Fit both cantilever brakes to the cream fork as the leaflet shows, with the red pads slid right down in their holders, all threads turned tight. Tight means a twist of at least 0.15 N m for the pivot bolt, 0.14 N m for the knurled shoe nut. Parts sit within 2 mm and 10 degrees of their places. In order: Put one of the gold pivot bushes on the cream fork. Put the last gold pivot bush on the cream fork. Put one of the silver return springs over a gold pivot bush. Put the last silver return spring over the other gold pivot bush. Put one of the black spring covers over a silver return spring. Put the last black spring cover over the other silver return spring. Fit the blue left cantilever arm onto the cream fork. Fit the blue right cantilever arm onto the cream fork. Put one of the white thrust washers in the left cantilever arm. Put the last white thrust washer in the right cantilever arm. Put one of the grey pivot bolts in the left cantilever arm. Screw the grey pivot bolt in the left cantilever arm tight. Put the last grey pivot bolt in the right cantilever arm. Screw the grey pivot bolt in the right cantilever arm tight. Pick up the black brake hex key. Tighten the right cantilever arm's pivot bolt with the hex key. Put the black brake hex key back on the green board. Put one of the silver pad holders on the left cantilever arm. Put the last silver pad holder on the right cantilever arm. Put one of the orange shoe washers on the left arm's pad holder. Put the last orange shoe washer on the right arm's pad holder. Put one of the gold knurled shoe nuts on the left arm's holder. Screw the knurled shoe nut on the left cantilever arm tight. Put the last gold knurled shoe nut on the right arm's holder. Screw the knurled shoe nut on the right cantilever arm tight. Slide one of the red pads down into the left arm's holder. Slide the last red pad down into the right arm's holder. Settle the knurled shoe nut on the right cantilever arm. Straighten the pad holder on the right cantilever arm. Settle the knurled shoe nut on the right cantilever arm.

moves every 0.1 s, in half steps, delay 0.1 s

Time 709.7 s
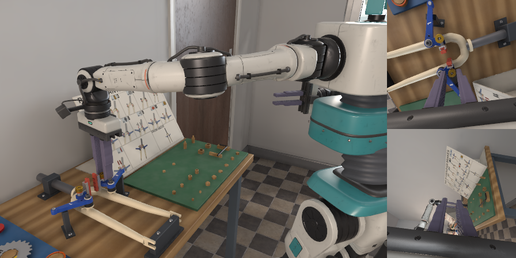C522 R582582527403500477500600500022e719578521 L439609423500600500424500565024e505531388

L499500502500472500500
L497500500500450500500
L496500502500440500500
L496500502500438500500
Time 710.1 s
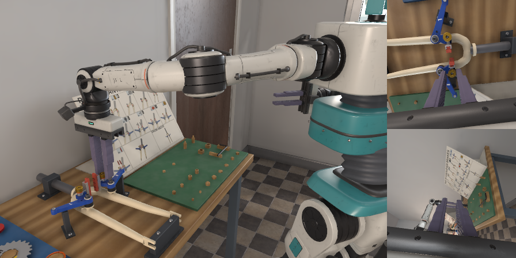C522 R582582527403500477500600500022e719578521 L439609423500600500409500542024e504531388

L497500500500438500500e502506501
L497500500500442500500
L499500502500464500500
L499500502500488500500
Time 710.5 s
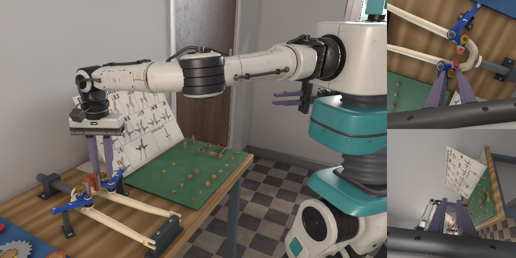C522 R582582527403500477500600500022e719578521 L438609424500600500400500498024e504531389

L500500500
hold
hold
hold
L500500500500500500476
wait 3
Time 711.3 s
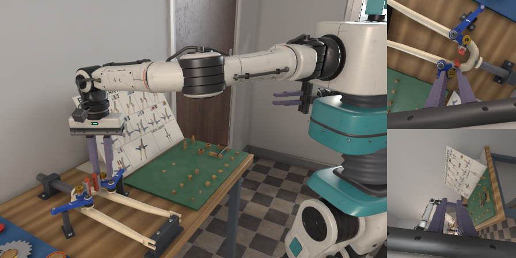C522 R582582527403500477500600500022e719578521 L438609424500600500400500497024e504531389

hold
hold
L502500501500508500500
L503500500500524500500
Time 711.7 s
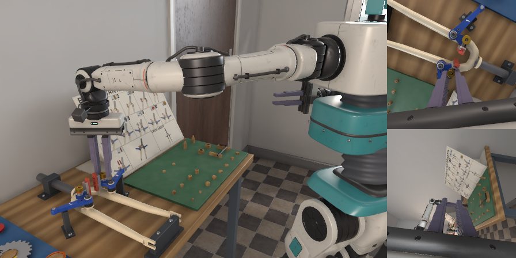C522 R582582527403500477500600500022e719578521 L438609424500600500400500497017e504531389

L503500500500534500500
L503500500500538500500
L503500500500538500500
L503500500500538500500
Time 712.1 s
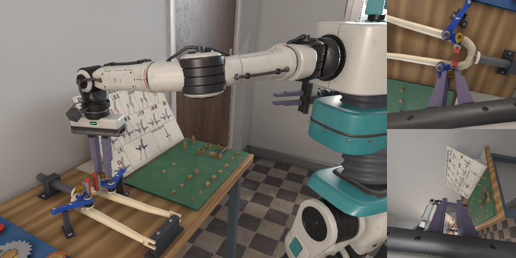C522 R582582527403500477500600500022e719578521 L438609424500600500402500520017e504531388

L503500500498538499500
L503500500500538497500
L503500500501538498500
L503500500500538500500
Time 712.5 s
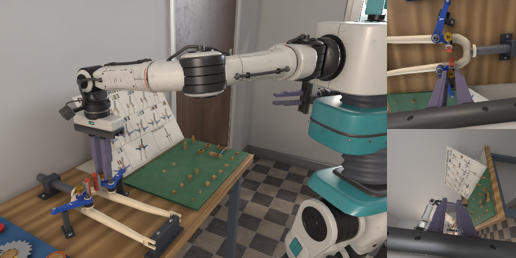C522 R582582527403500477500600500022e719578521 L439609424500600500412500547017e504531388

L503500500500530500500
L503500500498514499500
L501500498498504499500
hold
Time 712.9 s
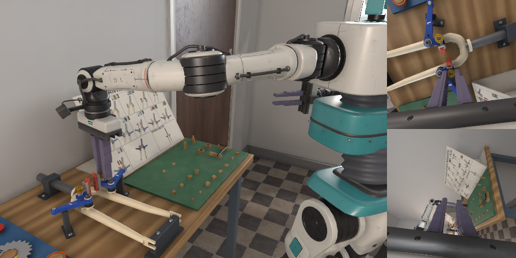C522 R582582527403500477500600500022e719578521 L439609424500600500423500564016e504530388

hold
L501500498500500500510
L501500498500500500508
hold
hold
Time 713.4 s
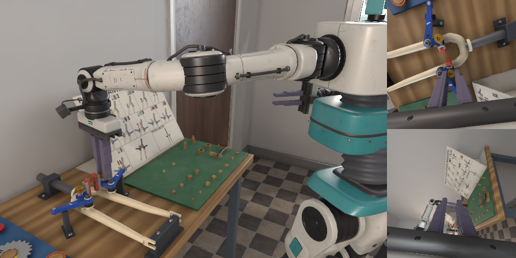C522 R582582527403500477500600500022e719578521 L439609424500600500424500565016e504530388

hold
L499500502
L499500502500484500500
L499500502500460500500e498506503
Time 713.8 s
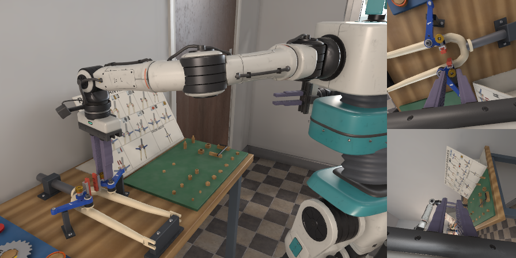C522 R582582527403500477500600500022e719578521 L439609423500600500424500565024e504530388

L496500502500442500500
L496500502500438500500
L497500500500438500500
L497500500500438500500
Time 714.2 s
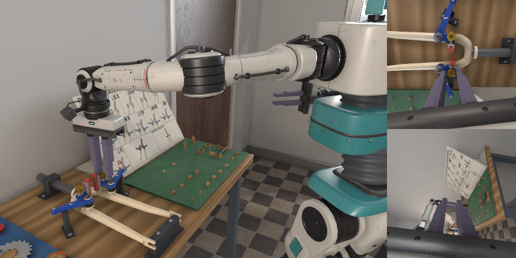C522 R582582527403500477500600500022e719578521 L439609424500600500403500525024e504531389

L497500500500452500500
L500500500500476500500
hold
hold
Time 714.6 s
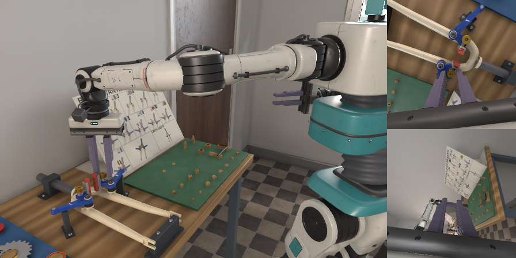C522 R582582527403500477500600500022e719578521 L438609424500600500400500497024e504530389

hold
L500500500500502500476
hold
hold
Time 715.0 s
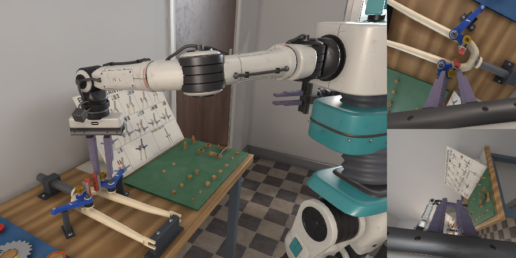C522 R582582527403500477500600500022e719578521 L438609424500600500400500497024e504530389

hold
hold
hold
L500500500500508500500
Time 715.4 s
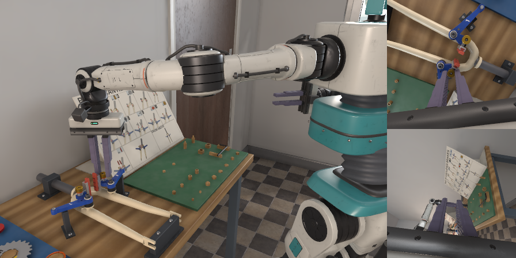C522 R582582527403500477500600500022e719578521 L438609424500600500400500498017e504530389

L503500500500524500500
L501500498500534500500
L503500500500538500500e505508496
L503500500500538500500
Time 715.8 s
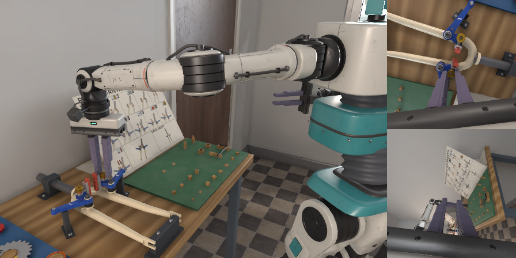C522 R582582527403500477500600500022e719578521 L438609424500600500401500516017e504530389

L503500500500538500500
L503500500501538498500
L503500500501538498500
L503500500498538499500
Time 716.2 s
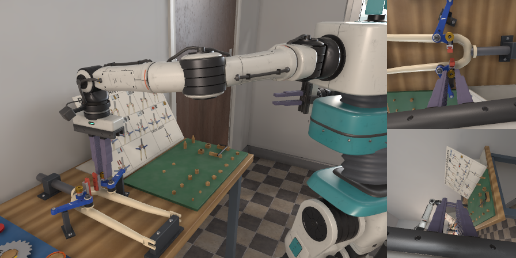C522 R582582527403500477500600500022e719578521 L439609424500600501412500547017e504531388

L503500500498538499500
L503500500500530500500
L503500500500514500500
hold
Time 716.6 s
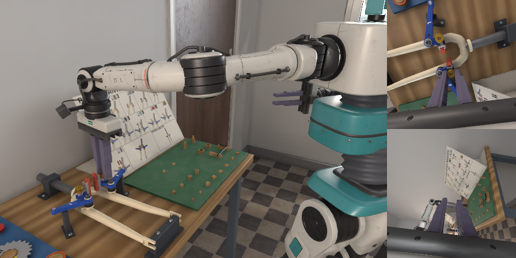C522 R582582527403500477500600500022e719578521 L439609424500600500423500564016e505531388

hold
L501500498500500500510
L501500498500500500508
hold
hold
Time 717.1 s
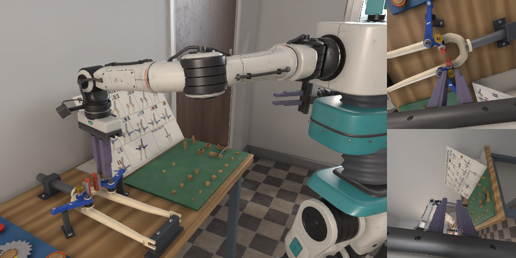C522 R582582527403500477500600500022e719578521 L439609424499600500424499565016e505531387

L500500500
hold
L499500502500484500500
L499500502500460500500
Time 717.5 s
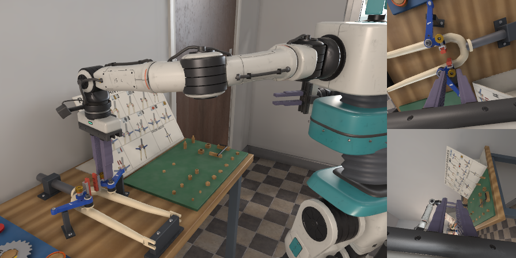C522 R582582527403500477500600500022e719578521 L439609423500600500422500563024e505531388

L496500502500444500500
L496500502500438500500
L497500500500436500500e496506505
L497500500500438500500
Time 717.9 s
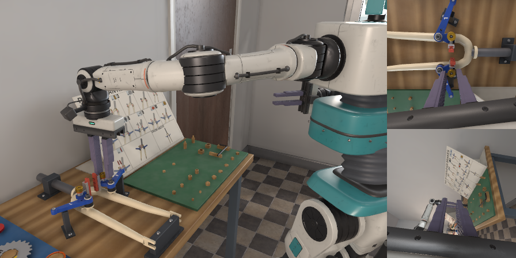C522 R582582527403500477500600500022e719578521 L439609424500600500405500531024e504530388

L497500500500452500500
L500500500500478500500
hold
L501500498500500500500
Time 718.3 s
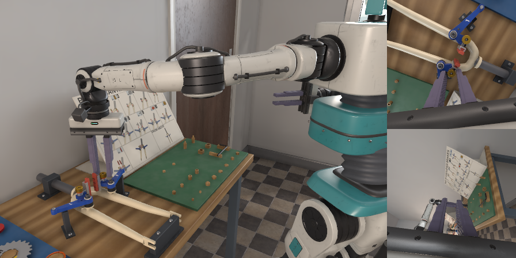C522 R582582527403500477500600500022e719578521 L438609424500600500400500497024e504531389

hold
L500500500
hold
L500500500500500500476
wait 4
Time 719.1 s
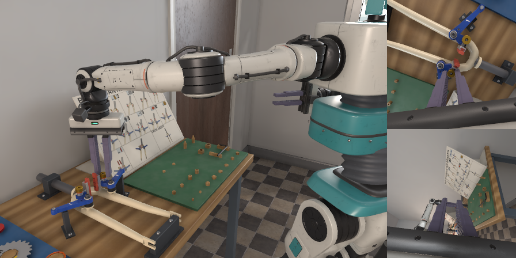C522 R582582527403500477500600500022e719578521 L438609424500600500400500497017e504531389

hold
L502500501500508500500
L503500500500524500500
L503500500501536498500
L503500500501538498500
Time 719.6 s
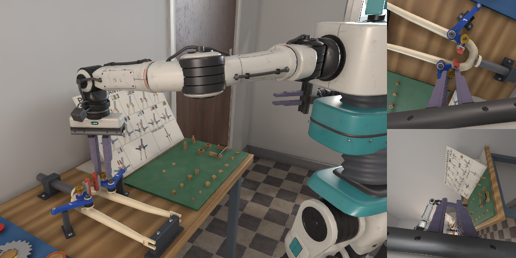C522 R582582527403500477500600500022e719578521 L438609424499600500400499505017e504531388

L503500500500538500500
L503500500500538500500
L503500500498538499500
L503500500498540499500
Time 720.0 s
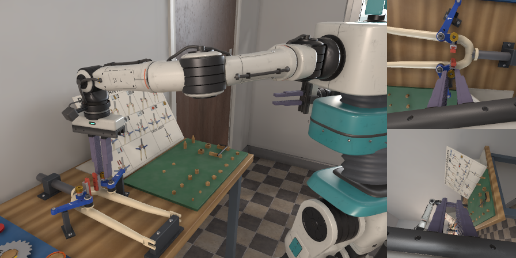C522 R582582527403500477500600500022e719578521 L438609424499600500406499533017e504531388

L504500501500540500500
L503500500501540498500
L503500500500530497500
L503502500498514499500
